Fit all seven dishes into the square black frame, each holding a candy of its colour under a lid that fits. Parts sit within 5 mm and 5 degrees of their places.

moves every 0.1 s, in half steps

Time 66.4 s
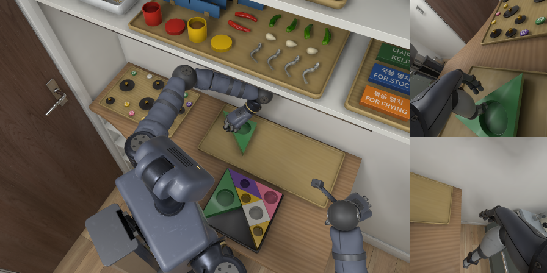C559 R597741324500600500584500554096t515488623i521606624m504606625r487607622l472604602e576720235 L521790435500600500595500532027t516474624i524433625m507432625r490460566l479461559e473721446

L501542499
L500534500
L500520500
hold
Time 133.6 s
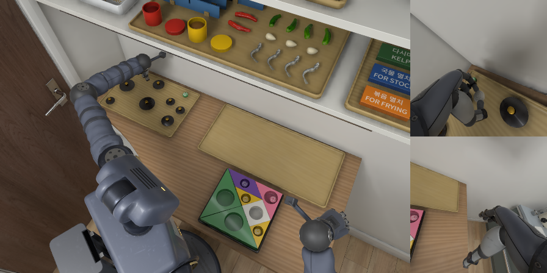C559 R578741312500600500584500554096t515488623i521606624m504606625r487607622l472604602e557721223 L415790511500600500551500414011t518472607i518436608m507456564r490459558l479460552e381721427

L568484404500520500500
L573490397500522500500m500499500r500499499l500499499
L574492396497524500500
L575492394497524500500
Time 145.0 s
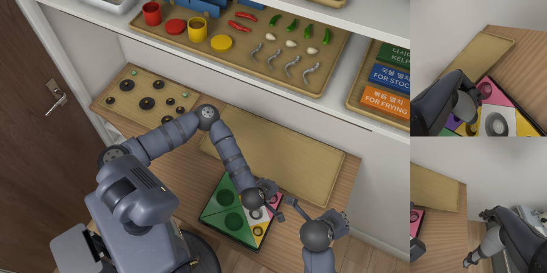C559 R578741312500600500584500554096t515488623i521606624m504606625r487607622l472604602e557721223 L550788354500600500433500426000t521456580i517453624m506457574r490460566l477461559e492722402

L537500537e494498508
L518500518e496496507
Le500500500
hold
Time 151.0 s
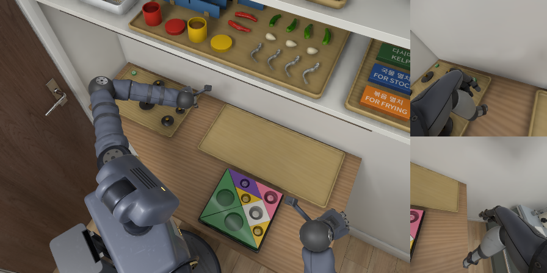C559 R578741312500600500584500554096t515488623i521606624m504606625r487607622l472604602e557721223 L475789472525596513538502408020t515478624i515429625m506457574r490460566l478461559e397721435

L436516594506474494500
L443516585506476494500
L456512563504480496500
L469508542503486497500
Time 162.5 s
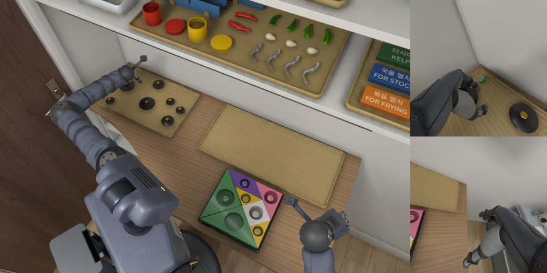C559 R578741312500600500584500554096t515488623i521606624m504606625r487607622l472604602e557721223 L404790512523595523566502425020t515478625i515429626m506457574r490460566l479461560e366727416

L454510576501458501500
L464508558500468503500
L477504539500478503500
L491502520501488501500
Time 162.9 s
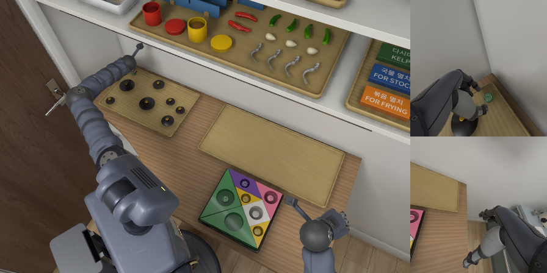C559 R578741312500600500584500554096t515488623i521606624m504606625r487607622l472604602e557721223 L395792525516595528583503444020t515478625i515429626m506457574r490460566l479461560e378722426

L499500507
hold
hold
hold
hold
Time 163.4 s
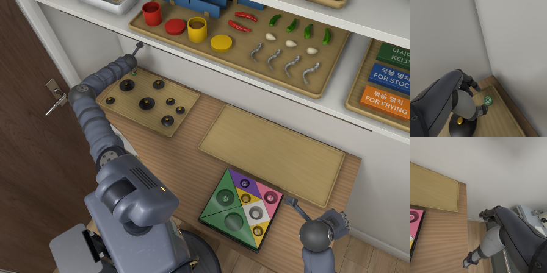C559 R578741312500600500584500554096t515488623i521606624m504606625r487607622l472604602e557721223 L395792526515595529583504445020t515478625i515429626m506457574r490460566l479461560e380722427

hold
L501498499
hold
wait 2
L504520507
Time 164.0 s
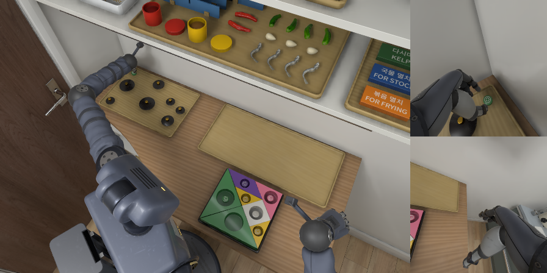C559 R578741312500600500584500554096t515488623i521606624m504606625r487607622l472604602e557721223 L395792526515595529583504445020t515478625i515429626m506457574r490460566l479461560e380722427

L507538513
L507540513500500500500
L507532510
L503518506
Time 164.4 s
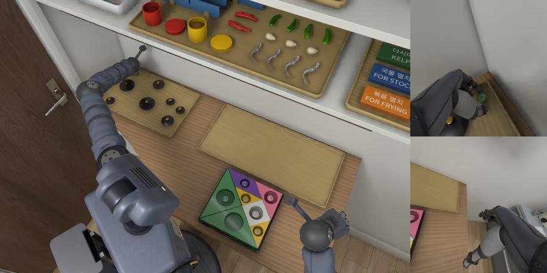C559 R578741313500600500584500554096t515488623i521606624m504606625r487607622l472604602e557721223 L397800528515595529583503445020t515478625i515429626m506457574r490460566l479461560e387721431

Le499508499
Le493508496
hold
Lt500495500i500505500
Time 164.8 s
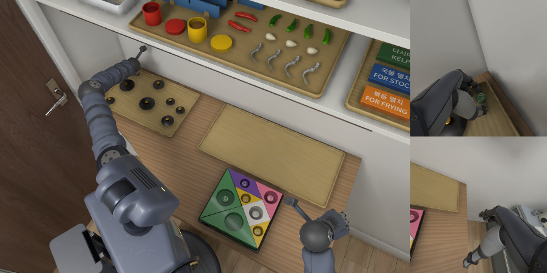C559 R578741312500600500584500554096t515488623i521606624m504606625r487607622l472604602e557721223 L397800528515594529583503445020t515478625i515429626m506457574r490460566l479461560e388721431

L500502500500500500500t500494500
Lt500493500i500506500
Lt500493500i500506500
Lt499493499i500506500
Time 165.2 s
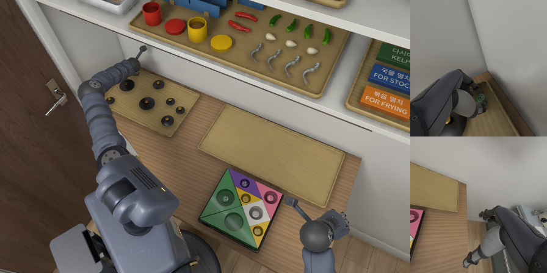C559 R578741312500600500584500554096t515488623i521606624m504606625r487607622l472604602e557721223 L397800528516594529583503445013t516474625i515435626m506457574r490460566l479461560e388721431

Lt499493499i500504500
Lt500494498i501505498
Lt500493498i501506498m500500498r500500498l500499498
Lm500500497r500500497l501500497
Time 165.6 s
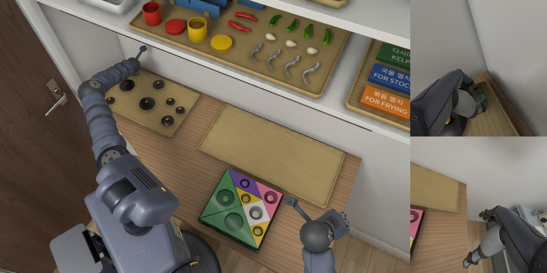C559 R578741312500600500584500554096t515488623i521606624m504606625r487607622l472604602e557721223 L397800528516594529584503445012t516473625i516436625m506456573r490460565l479461559e388721431

Li500504499
Lm500500497r500500497l500500498
hold
hold
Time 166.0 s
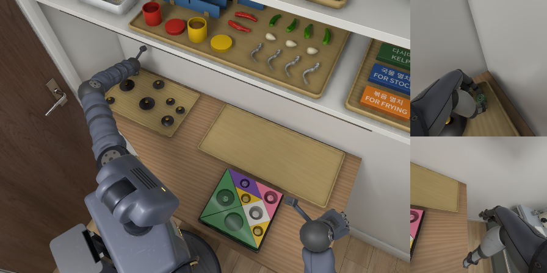C559 R578741312500600500584500554096t515488623i521606624m504606625r487607622l472604602e557721223 L397800528516594529584503445012t516473625i515436625m507456570r490460562l479461556e388721431

L496478496i501505499m500500498r499499499l500499499
L496454490500502500500
L506440483500508500500
L521438473500516500500
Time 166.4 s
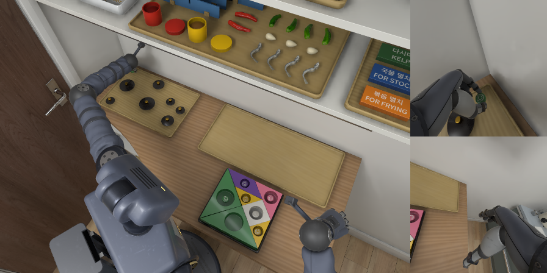C559 R578741312500600500584500554096t515488623i521606624m504606625r487607622l472604602e557721223 L398790526516595528581503442011t515472625i515436626m507456568r490459561l478460555e381722427

L546454449500534500500e434508456
L565474427500550500500
L575484411500558500500
L581488406500560497500
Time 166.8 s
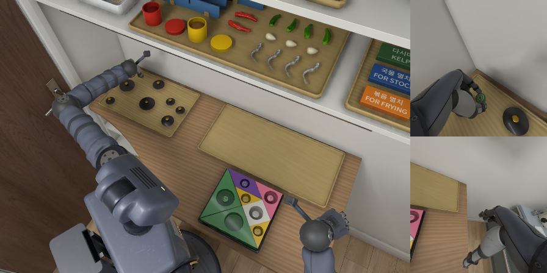C559 R578741312500600500584500554096t515488623i521606624m504606625r487607622l472604602e557720223 L412784509525595521555504416011t515472625i515436626m507456568r490459561l478460555e367724417

L583490401499560499500
L581492400499562499500
L580494399499562499500e466504460
L578496397499560499500e475506466
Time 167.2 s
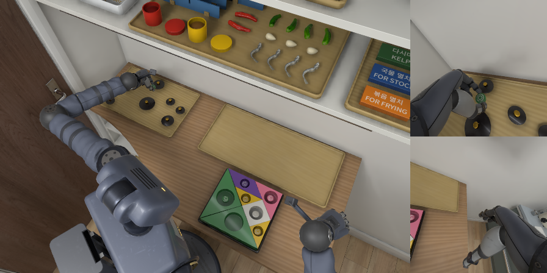C559 R578742312500600500584500554096t515488623i521606624m504606625r487607622l472604602e557721223 L429782487531595508513504401011t515472625i515436626m507456568r490459561l478460555e358725407

L577496396499558499500e479498473
L577496396499558499500e485488482
L574500393497556500500t501495499e492494489
L577498393499556499500e496490496
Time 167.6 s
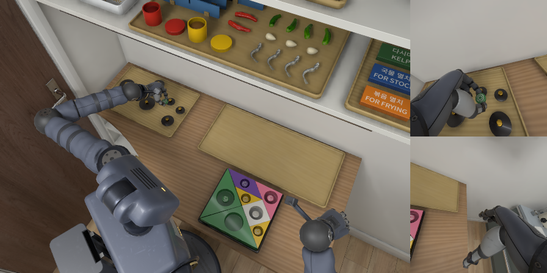C559 R578741312500600500584500554096t515488623i521606624m504606625r487607622l472604602e557721223 L446781464531595495472504404011t515472625i515436626m507456568r490459561l478460555e355724403

L573502391499556499500e501486504
L571502390497554500500e507488513
L571502390497552500500e515494521
L570504391497552500500e521494530
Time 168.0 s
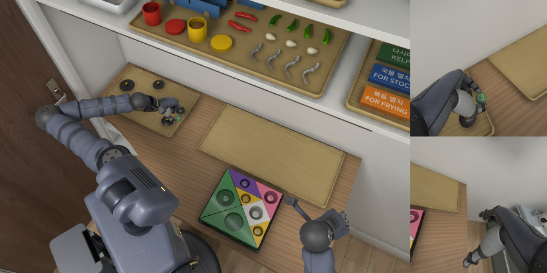C559 R578741312500600500584500554096t515488623i521606624m504606625r487607622l472604602e557721223 L461781440527595483436504423011t515472625i515436626m507456568r490459561l478460555e356722405

L567504391499552499500e531494537
L568504390499552499500e541496547
L567504389497550500500e548498554
L564506389497550500500
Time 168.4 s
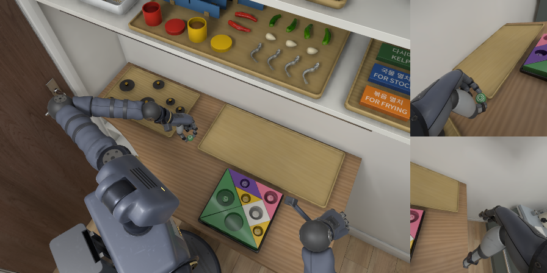C559 R578741312500600500584500554096t515488623i521606624m504606625r487607622l472604602e557721223 L475782416518595473412503453011t515472625i515436626m507456568r490459561l478460555e365721415

L563506387499548499500
L563506387500548500500
L563506387500548500500
L563508387499546499500
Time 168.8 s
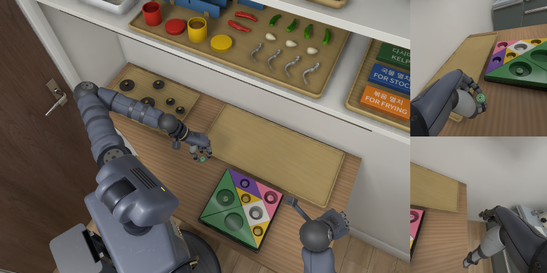C559 R578741312500600500584500554096t515488623i521606624m504606625r487607622l472604602e557721223 L489784391507595468401503488011t515472625i515436626m507456568r490459561l478460555e384721430

L560508387499546499500e635500554
L559510386500546500500
L559510386500544500500
L557510384500544500500
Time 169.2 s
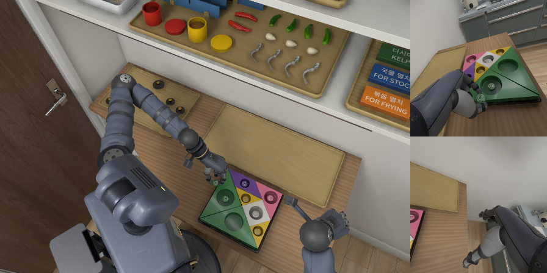C559 R578741312500600500584500554096t515488623i521606624m504606625r487607622l472604602e557721223 L501786366495595468402503522011t515472625i515436626m507456568r490459561l478460555e417722439

L557508384499544499500e663508491
L554510384499542499500e660506474
L549510393499540499500e642504464
L543510407500534500500e620504457
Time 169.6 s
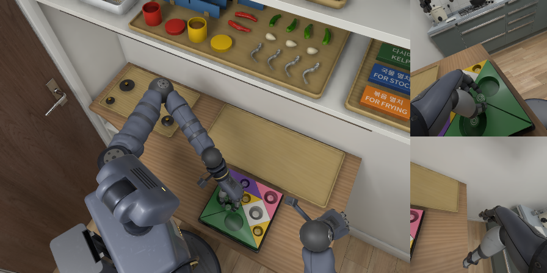C559 R578741312500600500584500554096t515488623i521606624m504606625r487607622l472604602e557721223 L512788342486594470414503551011t515472625i515436626m507456568r490459561l478460555e451724434

L534506429501526499500e591498461
L521504451499518499500e557500472
L510502476499508499500
hold
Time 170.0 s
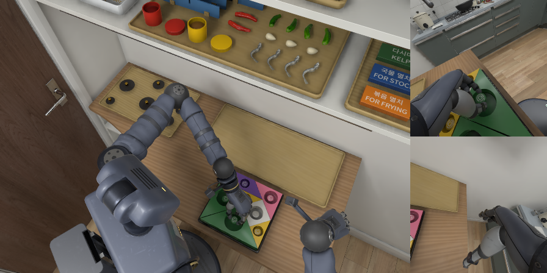C559 R578741312500600500584500554096t515488623i521606624m504606625r487607622l472604602e557721223 L516789333483595472420503560011t515472625i515436626m507456568r490459561l478460555e465724428

hold
hold
hold
hold
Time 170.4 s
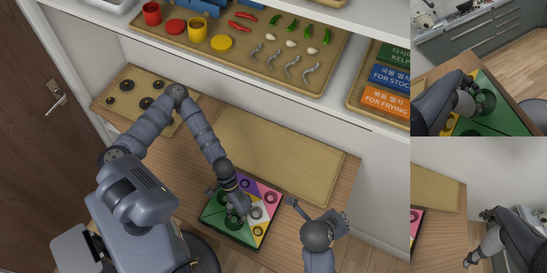C559 R578741312500600500584500554096t515488623i521606624m504606625r487607622l472604602e557721223 L516789333483595472420503560011t515472625i515436626m507456568r490459561l478460555e465724428

L500518500
L500538497
L500542497
L500534500
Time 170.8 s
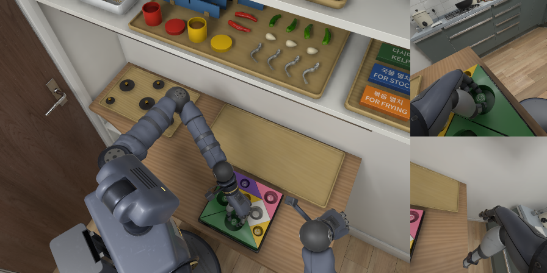C559 R578741312500600500584500554096t515488623i521606624m504606625r487607622l472604602e557721223 L516796333483595472420503560011t515472625i515436626m507456568r490459561l478460555e466728427

L500520500
hold
hold
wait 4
L499498501
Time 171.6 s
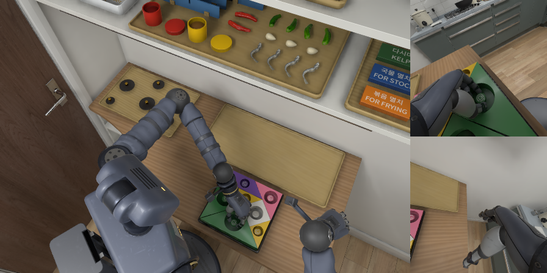C559 R578741312500600500584500554096t515488623i521606624m504606625r487607622l472604602e557721223 L516798333483595472420503560011t515472625i515436626m507456568r490459561l478460555e466730427

hold
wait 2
Lt501497499i500503499
Lt501500500i500501500
Lt500502500i500498500
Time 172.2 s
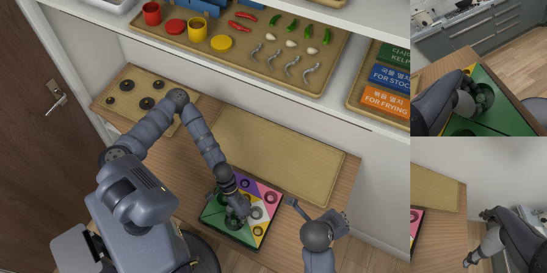C559 R578741312500600500584500554096t515488623i521606624m504606625r487607622l472604602e557721223 L516798333483595472420503560012t516473625i515436626m507456568r490459561l478460555e465730427

Lt500503500i500497500
Lt499504500i500496500
Li500496500
Lt500504500
Lt500505500
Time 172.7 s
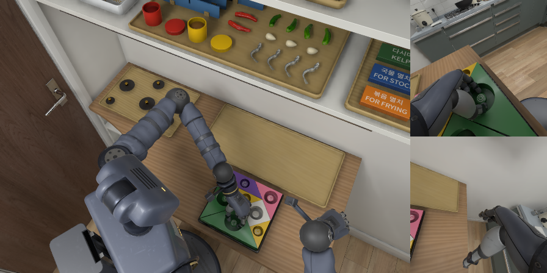C559 R578741312500600500584500554096t515488623i521606624m504606625r487607622l472604602e557721223 L516798333483595472420503560015t516475624i516433625m507456568r490459561l478460555e466730427

Li500496500
Lt499506500
Lt499506500
Lt498507501i499495501
L500492503i499494501
L504474507t498507501
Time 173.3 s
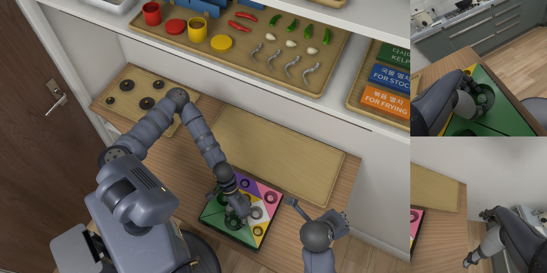C559 R578741312500600500584500554096t515488623i521606624m504606625r487607622l472604602e557721223 L516796333483595472420503560021t515479625i515429626m507456568r490459561l478460555e465729427

L506462509t499506500i500496500
L503458506t499500500i500501500m500500501r500500501l500500501e496464507
L500468503t500495500i500502500m500500503r500500502l500501502
L500484500i500503500m500500505l501501503
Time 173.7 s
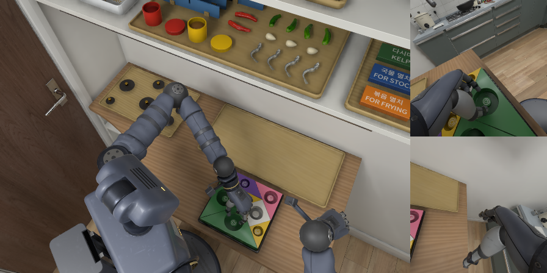C559 R578741312500600500584500554096t515488623i521606624m504606625r487607622l472604602e557721223 L517789334483595472420503560022t514480625i515429626m507456570r490459562l478460557e465723428

Lt501495500r500500502l501501503
Lr500500502
Lm500500502r500500502
L493498513t500498500i500502500r500500502l500500501
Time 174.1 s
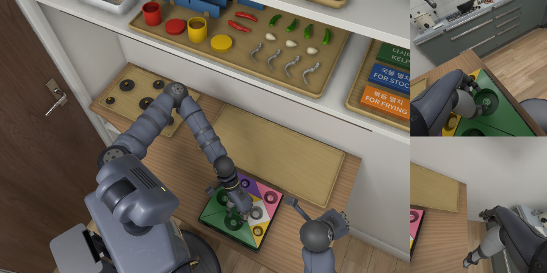C559 R578741312500600500584500554096t515488623i521606624m504606625r487607622l472604602e557721223 L517788335483595472420503560018t515476625i515430626m507457573r490460565l479461559e465723428

L481494538501500499500
L470490566503500497500
L461486592506500497500
L454484604507500496500
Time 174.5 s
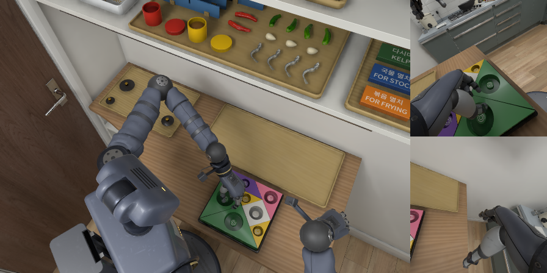C559 R578741312500600500584500554096t515488623i521606624m504606625r487607622l472604602e557721223 L510786351485596475420503560015t515475625i515432626m507457574r490460566l478461560e451720435

Re501500501 L450486609507500496500e378484530
L450488611509500497500e378488519
L451490613509502497500e377496509
L450492614507502496500e381502497
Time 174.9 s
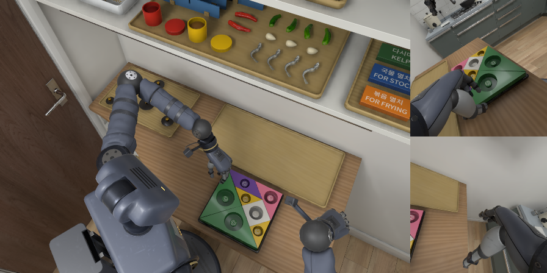C559 R578741312500600500584500554096t515488623i521606624m504606625r487607622l472604602e557720222 L499784375489597481420503560015t515475625i515432626m507457574r490460566l478461560e424718439

L450496614506500497500
L450496614507500496500
L450498614508500497500
L451500613508500497500
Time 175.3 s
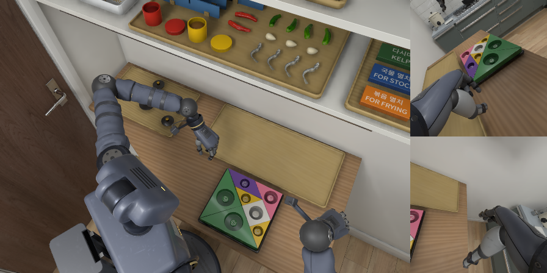C559 R578741312500600500584500554096t515488623i521606624m504606625r487607622l472604602e557720222 L488783401492599485420502560015t515475625i515432626m507457574r490460566l478461560e400720436

L451504613508502497500
L453506614507502496500
L451508613507500496500
L451510613508500497500
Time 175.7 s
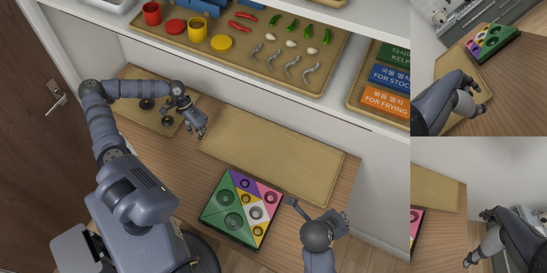C559 R578741312500600500584500554096t515488623i521606624m504606625r487607622l472604602e557720222 L477785426495599490420502560015t515475625i515432626m507457574r490460566l478461560e388720432

L451512613508500497500
L451514613508500497500
L451518613507500496500
L453518609507500496500
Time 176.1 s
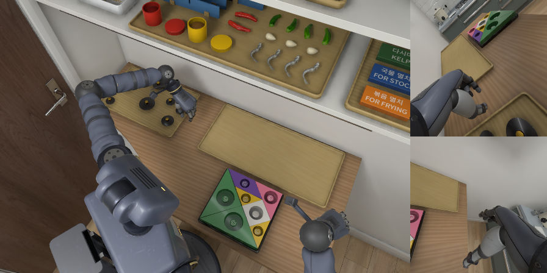C559 R578741312500600500584500554096t515488623i521606624m504606625r487607622l472604602e557720222 L467788451498600496420501560015t515475625i515432626m507457574r490460566l478461560e386721430

L456518600508500497500
L464516583507500499500
L474514562504500499500
L484508538
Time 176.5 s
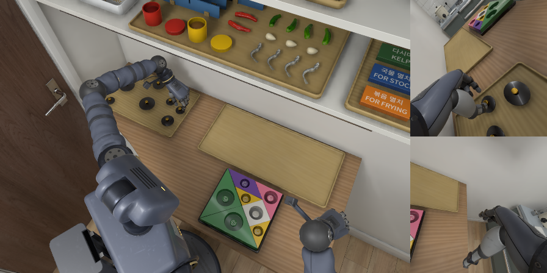C559 R578741312500600500584500554096t515488623i521606624m504606625r487607622l472604602e557720222 L459791467500600499420501560015t515475625i515432626m507457574r490460566l478461560e389721432

L493504516
hold
hold
L500512497503500500500
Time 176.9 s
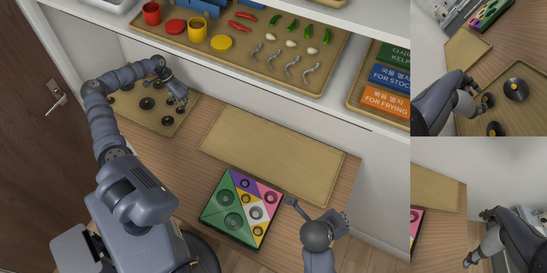C559 R578741312500600500584500554096t515488623i521606624m504606625r487607622l472604602e557720222 L459792468500600500420500560015t515475625i515432626m507457574r490460566l478461560e390722432

L500526497
L499530499
L500526500
L500514500
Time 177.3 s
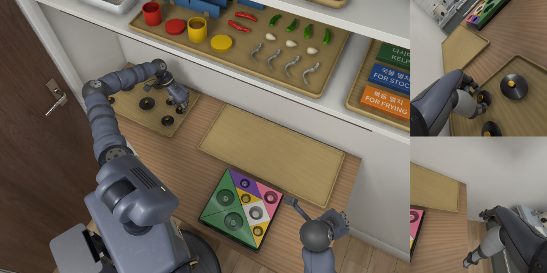C559 R578741312500600500584500554096t515488623i521606624m504606625r487607622l472604602e557720222 L459797468500600500420500560015t515475625i515432626m507457574r490460566l478461560e391723433

hold
hold
Lt500494500i500506500
Li500507500
Lt500494499i500507499
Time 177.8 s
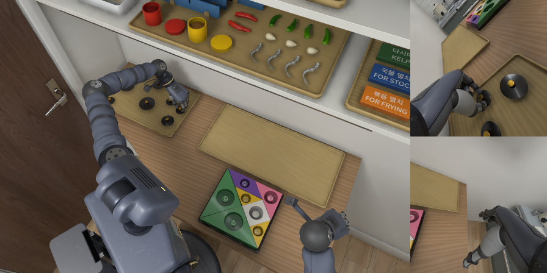C559 R578741312500600500584500554096t515488623i521606624m504606625r487607622l472604602e557720222 L459798468500600500420500560008t515470625i515437626m507457574r490460566l478461560e391723433

Lt500494499i501507499
Lt500495500i501506500
hold
Lt500498499i500503499
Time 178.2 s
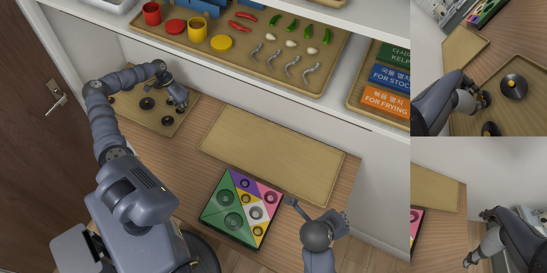C559 R578741312500600500584500554096t515488623i521606624m504606625r487607622l472604602e557720222 L459797468500600500420500560003t515467625i516441626m507456574r490460566l478461560e391723433

Lt501493497i501507497m500500498r500500498l501500498
Lt501489496i501510496m500500497r500500497
Lm500500497l501500497
Lt501488496i502511496m500500497r500500497
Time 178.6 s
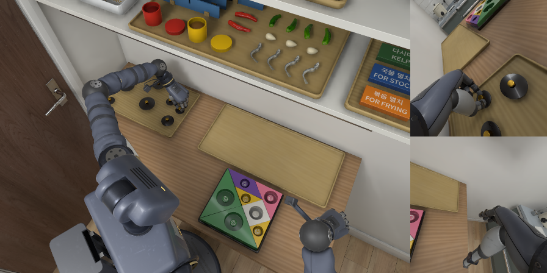C559 R578741312500600500584500554096t515488623i521606624m504606625r487607622l472604602e557720222 L459797468500600500420500560002t515466624i516442625m507456571r490460563l479461557e391723433

Lt501490497i502509497m500500497r500500497l501500497
Lt500494498i501506498m500500497
L500496500t500496499i500505499m500500497r500500497l500500498
L500476500m500500497r500499498l500499498
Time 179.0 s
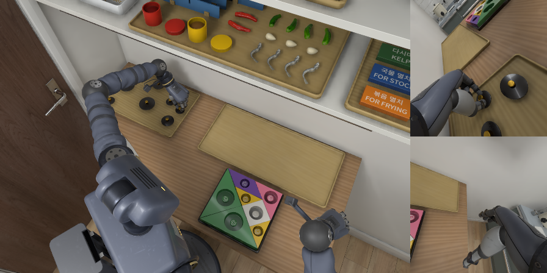C559 R578741312500600500584500554096t515488623i521606624m504606625r487607622l472604602e557720222 L459797468500600500420500560003t515466624i516441626m507456568r490460560l479461554e391723433

L503452497l500499499
L514440480i501505498m500500499
L528440461
L547454431
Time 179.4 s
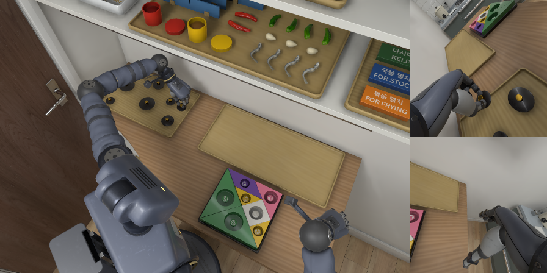C559 R578741312500600500584500554096t515488623i521606624m504606625r487607622l472604602e557720222 L463784462500600501420500560003t515467624i516442625m507456566r490459559l479460554e387721431

L564470408
L573478400
L574484399
L573488397m500500501r500499500
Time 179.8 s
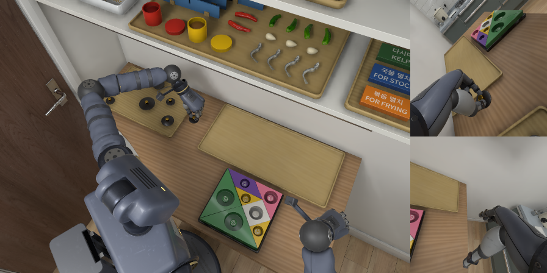C559 R578741312500600500584500554096t515488623i521606624m504606625r487607622l472604602e557720222 L479780440500600501420499560003t515467624i516441625m507456566r490459559l479460554e388721431

L573492397
L573494397e548498520
L573496397e559494523
L574500399t501494499
